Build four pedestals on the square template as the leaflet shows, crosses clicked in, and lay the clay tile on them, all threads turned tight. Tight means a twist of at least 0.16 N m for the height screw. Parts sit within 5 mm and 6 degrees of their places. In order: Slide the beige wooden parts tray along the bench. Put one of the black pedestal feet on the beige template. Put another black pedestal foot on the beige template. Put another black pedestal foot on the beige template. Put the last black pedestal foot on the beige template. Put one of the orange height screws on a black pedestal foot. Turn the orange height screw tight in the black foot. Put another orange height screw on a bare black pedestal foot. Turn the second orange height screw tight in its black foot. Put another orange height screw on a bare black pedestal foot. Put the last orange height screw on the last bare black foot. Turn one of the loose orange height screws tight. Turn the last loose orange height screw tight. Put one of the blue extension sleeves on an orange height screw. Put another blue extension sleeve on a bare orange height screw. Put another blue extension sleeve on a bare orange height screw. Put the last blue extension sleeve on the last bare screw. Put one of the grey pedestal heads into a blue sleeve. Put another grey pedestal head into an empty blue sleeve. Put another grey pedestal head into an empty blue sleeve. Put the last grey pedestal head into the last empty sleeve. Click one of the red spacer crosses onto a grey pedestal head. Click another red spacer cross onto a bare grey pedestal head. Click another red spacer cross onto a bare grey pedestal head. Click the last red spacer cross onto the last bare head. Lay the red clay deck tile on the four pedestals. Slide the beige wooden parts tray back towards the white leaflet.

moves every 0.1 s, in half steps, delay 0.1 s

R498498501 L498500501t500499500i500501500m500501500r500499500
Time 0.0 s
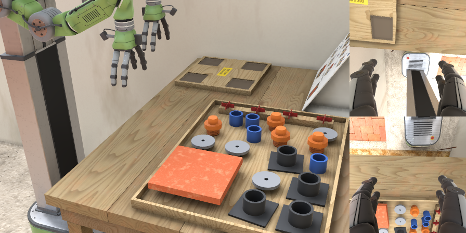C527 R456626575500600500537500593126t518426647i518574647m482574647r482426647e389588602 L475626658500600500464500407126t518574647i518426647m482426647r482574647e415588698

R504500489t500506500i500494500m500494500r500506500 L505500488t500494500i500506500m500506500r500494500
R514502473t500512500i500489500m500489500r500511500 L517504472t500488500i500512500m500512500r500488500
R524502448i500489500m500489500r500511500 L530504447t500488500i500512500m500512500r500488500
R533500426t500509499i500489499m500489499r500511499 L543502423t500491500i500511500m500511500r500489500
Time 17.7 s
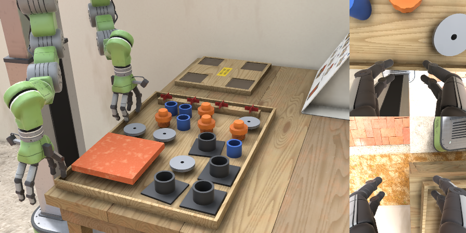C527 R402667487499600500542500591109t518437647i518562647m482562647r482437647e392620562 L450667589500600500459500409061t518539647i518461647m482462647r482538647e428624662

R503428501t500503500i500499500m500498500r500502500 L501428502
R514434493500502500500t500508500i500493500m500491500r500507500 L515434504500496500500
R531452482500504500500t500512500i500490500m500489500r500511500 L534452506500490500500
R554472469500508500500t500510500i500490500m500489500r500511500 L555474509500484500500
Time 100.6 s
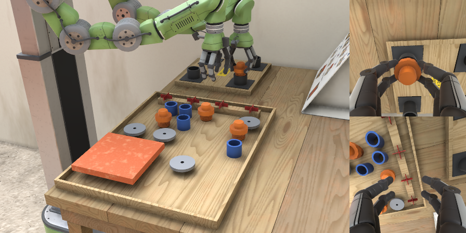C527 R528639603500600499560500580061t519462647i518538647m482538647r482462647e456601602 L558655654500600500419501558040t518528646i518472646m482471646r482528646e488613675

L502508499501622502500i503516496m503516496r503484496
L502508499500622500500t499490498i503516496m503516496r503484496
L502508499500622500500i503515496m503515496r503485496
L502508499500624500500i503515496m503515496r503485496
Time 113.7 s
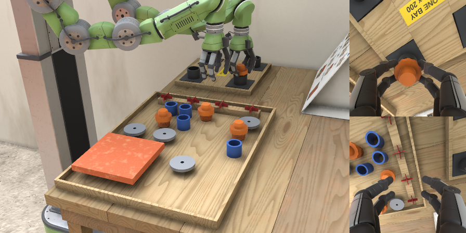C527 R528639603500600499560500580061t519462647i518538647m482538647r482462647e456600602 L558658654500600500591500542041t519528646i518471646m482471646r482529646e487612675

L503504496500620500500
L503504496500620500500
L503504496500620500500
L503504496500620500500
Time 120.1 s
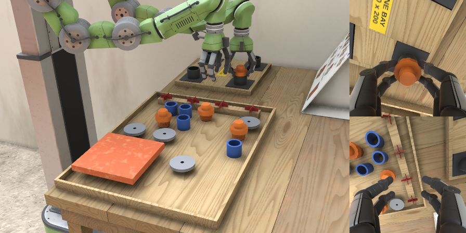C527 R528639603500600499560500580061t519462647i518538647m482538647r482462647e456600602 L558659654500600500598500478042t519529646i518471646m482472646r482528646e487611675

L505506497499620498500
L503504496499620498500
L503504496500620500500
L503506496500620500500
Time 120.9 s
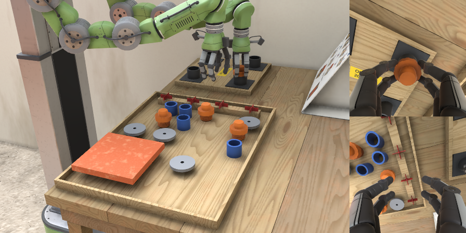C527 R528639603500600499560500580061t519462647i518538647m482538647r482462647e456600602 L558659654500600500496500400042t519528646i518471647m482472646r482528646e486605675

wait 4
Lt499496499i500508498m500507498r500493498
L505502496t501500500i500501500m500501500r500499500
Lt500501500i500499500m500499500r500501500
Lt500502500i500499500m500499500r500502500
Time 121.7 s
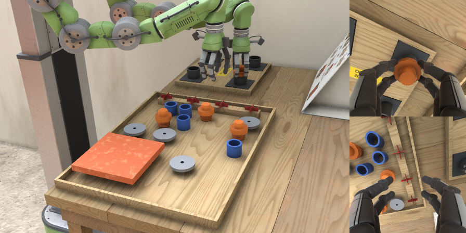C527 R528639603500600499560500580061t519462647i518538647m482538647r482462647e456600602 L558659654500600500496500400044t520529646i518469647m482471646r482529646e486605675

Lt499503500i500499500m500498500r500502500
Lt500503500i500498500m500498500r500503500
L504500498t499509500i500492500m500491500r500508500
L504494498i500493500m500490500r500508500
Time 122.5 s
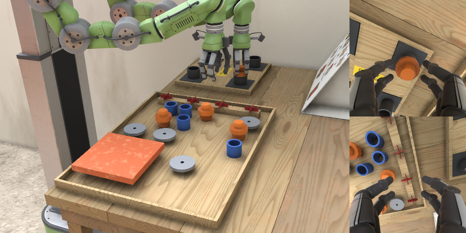C527 R528639603500600499560500580061t519462647i518538647m482538647r482462647e456600602 L558655653500600500495500400062t519539646i518461647m482460646r482538646e486603675

R502502481500504500500 L499450480500482500500
R503502461500508500500e493490486 L493464463501462502500e499490494
R502502437500514500500 L486482440501438502500e497500475
R500504418500516500500 L482496422500420500500e491508469
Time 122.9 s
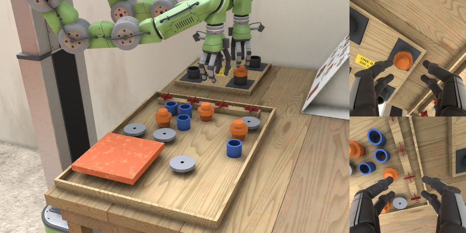C527 R528639598500600499563500577061t519462647i518538647m482538647r482462647e456599600 L557645649500600500514500401062t519539646i518461647m482461647r482539646e487599674

R495504407500520500500 L475504412500408500500
R493500403500520500500 L470502408500402500500
R489500401500522500500 L465502406500400500500
R485504401500522500500 L460504408500398500500
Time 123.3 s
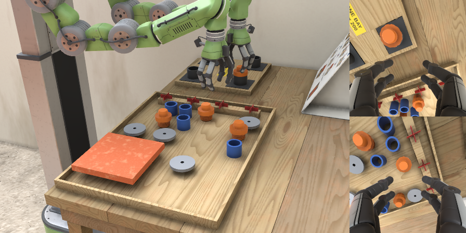C527 R527639579500600500574500568061t519462647i518538647m482538647r482462647e455599592 L551645631500600500572500431062t519539646i518461647m482461647r482539646e486601666

R480504401500522500500 L456504410498398501500
R477504402500520500500 L454502411498398501500
R473502404500520500500e481494460 L451502413498398501500e481510460
R469504406498520501500 L447502415500398500500e475500463
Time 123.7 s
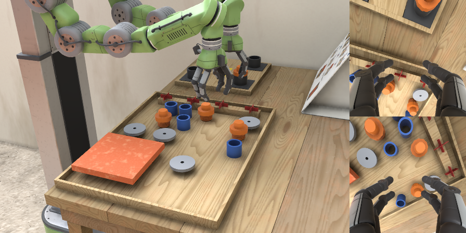C527 R522639558501600500583499556061t519462647i518538647m482538647r482462647e453600582 L541645612500600500600500497062t519539646i518461647m482461647r482539646e483605657

R466502408498522501500 L442504417498398501500e472498465
R462504409500522500500e488498479 L441508420498400501500e473504464
R462502414500520500500e478500464 L442520426498404501500e484504481
R464504422500518500500 L443534434498410501500
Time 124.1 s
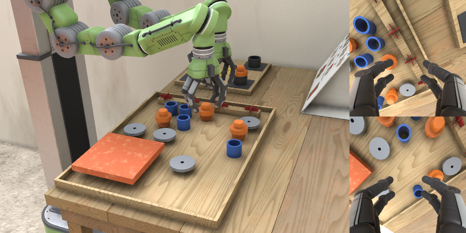C527 R514639539501600500591500542061t519462647i518538647m482538647r482462647e450598574 L529646595501600500577500564062t519539646i518461647m482461647r482539646e478605648

R469502437498514501500 L452544448500426500500
R476504456498510501500 L465544461500446500500
R489502477500506500500 L483528479498472501500
L496512493498490501500
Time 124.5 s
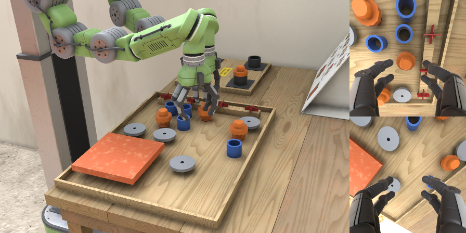C527 R507639528501600500594500533061t519462647i518538647m482538647r482462647e446599568 L519653585501600501539499592062t519539646i518461647m482461647r482539646e474610643

R504502498
hold
hold
hold
hold
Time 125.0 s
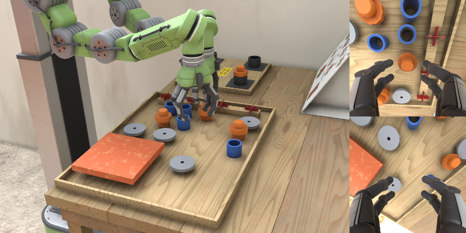C527 R507639527501600500594499533061t519462647i518538647m482538647r482462647e446599567 L519654585500600500538500593062t519539646i518461647m482461647r482539646e473611643

hold
hold
R507504501
R509506500
R509506500
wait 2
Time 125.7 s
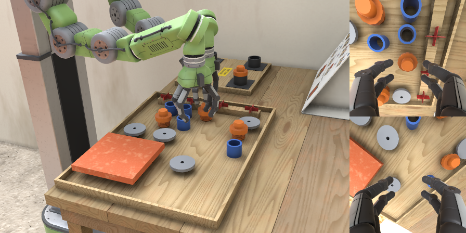C527 R508640527501600500594500533061t519462647i518538647m482538647r482462647e447599567 L519654585500600500538500593062t519539646i518461647m482461647r482539646e473611643

hold
L500524500
L499542498
L499550498
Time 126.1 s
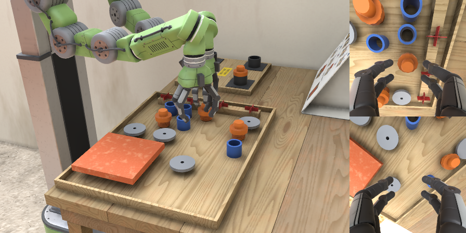C527 R508639527501600500594499533061t519462647i518538647m482538647r482462647e447599567 L519656585500600500538500593062t519539646i518461647m482461647r482539646e473611643

L504542498t500497500i500503500m500503500r500497500
L503536501t500495500i500505500m500505500r500495500
L503528501m500505500
L502520499t500495500i500505500m500505500r500495500
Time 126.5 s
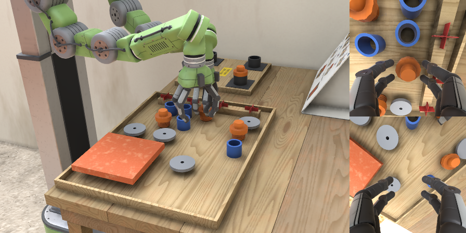C527 R508639527501600500594499533061t519462647i518538647m482538647r482462647e447599567 L518664585500600500538500593056t519536646i518464647m482463647r482536646e472615644

Lt500495500i500505500m500505500r500495500
Lt500495500i500505500m500505500r500495500
L503502501t500495500i500505500m500505500r500495500
Lt500495500i500505500m500505500r500495500
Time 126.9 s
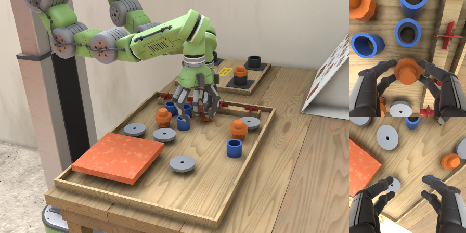C527 R508640527501600500594499533061t519462647i518538647m482538647r482462647e447599567 L518666585500600500538500593046t519531647i518469647m482468647r482531647e472616644

Lt500496499i500506499m500506499r500494499
Lt500488497i500519495m500519495r500482495
Lt500480493i500531489m500531489r500470489
Lt500477492i500534487m500534487r500467487
L503502501i500532487m500532488
Lm500531488
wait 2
L503486501
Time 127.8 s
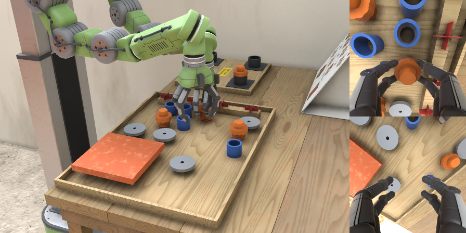C527 R508639527501600500594499533061t519462647i518538647m482538647r482462647e447599567 L518666585500600500538500593039t519528646i518472646m482472646r482528646e472616644

L503466501
L504442498
L504428498
L504420498e506464490
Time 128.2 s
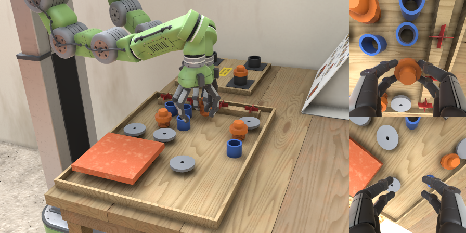C527 R508639527501600500594499533061t519462647i518538647m482538647r482462647e447599567 L519659585501600500538500593039t519528646i518472646m482472646r482528646e472614644

L506422504501498502500
L522436514501488502500
L543454528501474502500
L568478547501460502500
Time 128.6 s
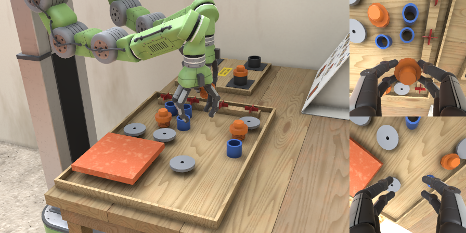C527 R508639527501600500594499533061t519462647i518538647m482538647r482462647e447599567 L520643586500600500535500594039t519528646i518472646m482472646r482528646e475606642

L585494565500448500500
L595504580500438500500
L597502588500434500500
L594502596500434500500
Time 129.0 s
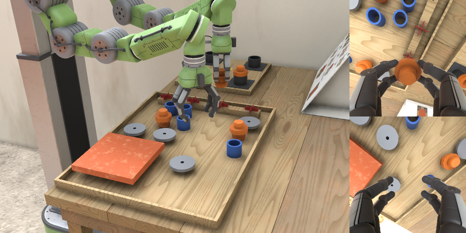C527 R508640527501600500594499533061t519462647i518538647m482538647r482462647e447599567 L536639599500600500500500600039t519528646i518472646m482472646r482528646e483604647

L589502599502434499500
L583504606502434499500
L580504608500434500500
L573504613500434500500
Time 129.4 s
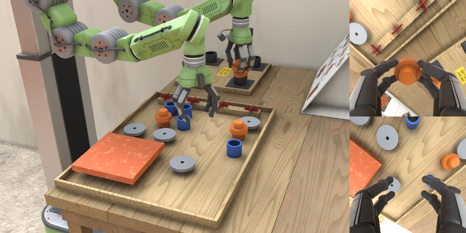C527 R508639527501600500594499533061t519462647i518538647m482538647r482462647e447599567 L554639620500600500453500588039t519528646i518472646m482472646r482528646e493604656

L569502618502434499500
L563502620502434499500
L558504623500434500500
L550504625500434500500
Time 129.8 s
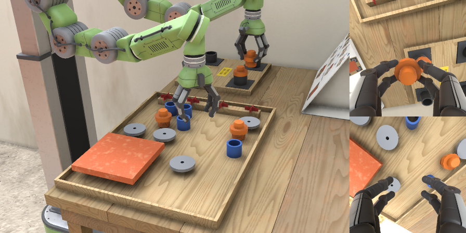C527 R508639527501600500594499533061t519462647i518538647m482538647r482462647e447599567 L568639644500600500417500556039t519528646i518472646m482472646r482528646e501604668

L544504630502434499500
L537504631502434499500
L531506632502434499500
L525514628502438499500
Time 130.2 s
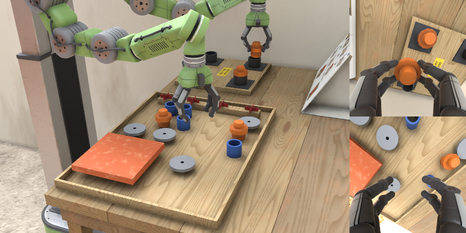C527 R508639527501600500594499533061t519462647i518538647m482538647r482462647e447599567 L576639671499600500401499512039t519528646i518472646m482472646r482528646e506604681

L519526620502442499500
L512540597500454500500
L507548570500466500500
L505544538502482499500
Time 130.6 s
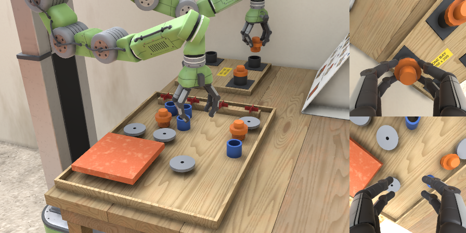C527 R508639528501600500594499533061t519462647i518538647m482538647r482462647e447599567 L580644696499600500404499471039t519528646i518472646m482472646r482528646e508605693

L503532512
L504518498
L504508498500500500500
Le491488500
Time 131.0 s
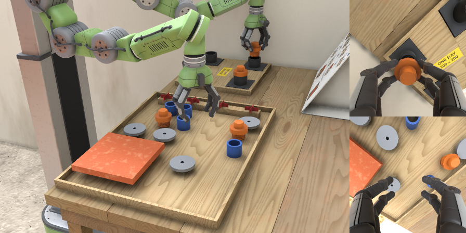C527 R508639528501600500594499533061t519462647i518538647m482538647r482462647e447599567 L580650701500600500407500463039t519528646i518472646m482472646r482528646e507607695

Lt499478492i501531487m501531488r501468487e489486501
Li501531487m501531488r501468487
Li501531487m501531488r501468487
Li501531488m501531488r501468488
Li501531488m501531488r501468488
Li501531488m501531488r501468488
Li501531488m501531488r501468488
L504504498i501531488m501531488r501468488
L505508496i501531488m501531488r501468488
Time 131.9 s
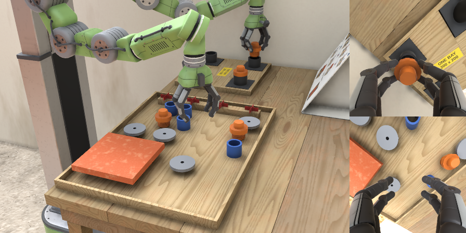C527 R508639528501600500594500533061t519462647i518538647m482538647r482462647e447599567 L580650701500600500407500463039t519528646i518472646m482472646r482528646e507607696

L504512494i501531488m501531488r501468488
L504510494i502531488m502531488r501468488
L503510496i502531488m502531488r502468488
L504514498i502531488m502531488r502468488
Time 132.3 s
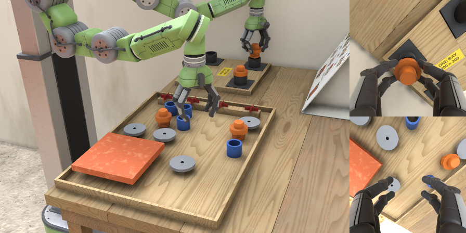C527 R508639528501600500594500533061t519462647i518538647m482538647r482462647e447599567 L580652700500600500407500463039t519528646i518472646m482472646r482528646e507607695

L504520498i502531488m502531488r502468488
L504518498i502531488m502531488r502468488
L502516499i502531488m502531488r502468488
Li502531488m502531488r502468488
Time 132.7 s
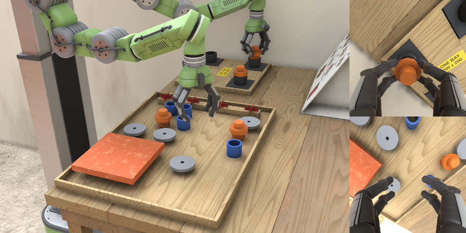C527 R508639528501600500594500533061t519462647i518538647m482538647r482462647e447599567 L580655700500600500407500463039t519528646i518472646m482472646r482528646e506608695

Li502531488m502531488r502468488
L504506498i502531488m502531488r502468488
Li502531488m502531488r502468488
Li502531488m502531488r502468488
Li502531488m502531488r502468488
Li502531488m502531488r502468488
Li502531488m502531488r502468488
Li502531488m502531488r502468488
Li502531488m502531488r502468488
L502506499500508500500t499480493i502529489m502528489r502471489
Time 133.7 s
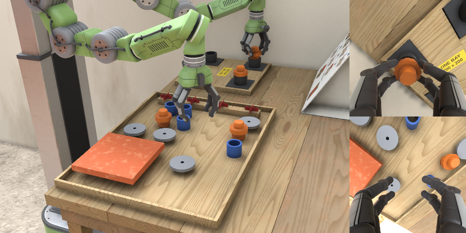C527 R508639528501600500594499533061t519462647i518538647m482538647r482462647e447599567 L580655700500600500407500463039t519528646i518472646m482472646r482528646e506608695

L502506499500546500500t499483495i502525492m502524492r502475492
L502508499500590500500t499486496i502522493m502521493r502478493
L502508499500614500500t499487496i502519494m502519494r502480494
L502508499500620500500t499488497i502518495m502518495r502482495
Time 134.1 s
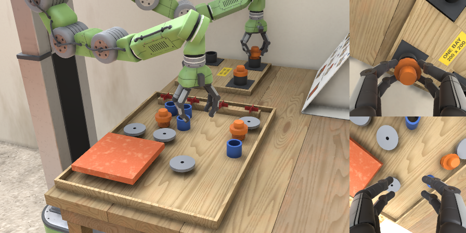C527 R508639528501600500594499533061t519462647i518538647m482538647r482462647e447599567 L580655700500600500400500504040t519528646i518472646m482472646r482528646e506609695

L502508499500620500500t499489497i502517495m502517495r502483495
L504508498500620500500i502516496m502516496r502484496
L504508500501620502500t499490498i502516496m502515496r502484496
L503508501500622500500i502515496m502515496r502485496
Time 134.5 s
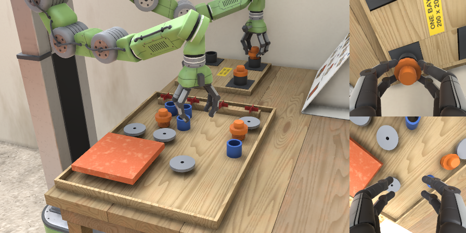C527 R508639528501600500594499533061t519462647i518538647m482538647r482462647e447599567 L580655700500600500437500578041t519528646i518472646m482471646r482528646e506608695

L503508501500622500500i502515496m502515496r502485496
L504508498500620500500t499490497i502515496m502514496r502485496
L504508498500620500500i502515496m502515496r502486496
L504508498500620500500i502515496m502514496r502486496
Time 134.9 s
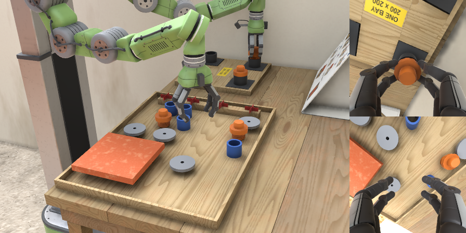C527 R508639528501600500594499533061t519462647i518538647m482538647r482462647e447599567 L580655700500600500518500598041t518528646i518471646m482471646r482528646e506607695

L504508498500620500500i502514496m502514496r502486496
L504508498500612500500t499491498i502514497m502514497r502486497
L504508498500574500500i502514496m502514497r502486497
Lt500493499i502511498m502511498r502489498
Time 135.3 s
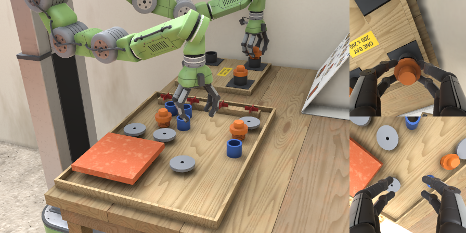C527 R508639528501600500594499533061t519462647i518538647m482538647r482462647e447599567 L580656700500600500583500556041t518528646i518471646m482471646r482528646e506606695

Lt500498499i501504499m501504499r501496499
L504506498t500501500i500499500m500499500r500501500
Lt500501500i500499500m500499500r500501500
Lt500502500i500498500m500498500r500502500
Lt500502500i500498500m500498500r500502500
Lt500506500i500494500m500495500r500506500
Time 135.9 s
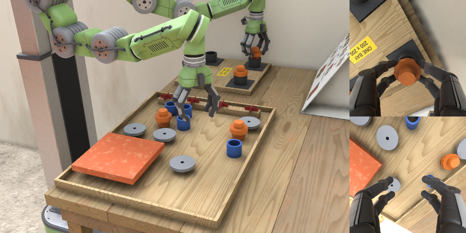C527 R508639528501600500594499533061t519462647i518538647m482538647r482462647e447599567 L580656700500600500586500551045t519530646i518469646m482469646r482530646e506606695

Lt500506500i500494500m500495500
Li500496500
Lt500502500
L502502499500494500500
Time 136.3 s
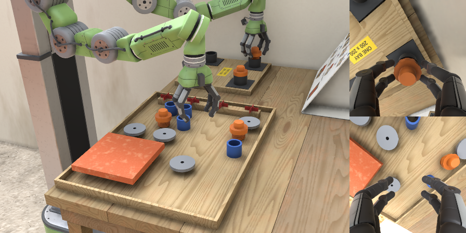C527 R508639528501600500594500533061t519462647i518538647m482538647r482462647e447599567 L580656700500600500586500551056t519536646i518464646m482464646r482535646e505606695

L502502499500458500500
L502502499500420500500
L504502498501398502500
L504504498501394502500
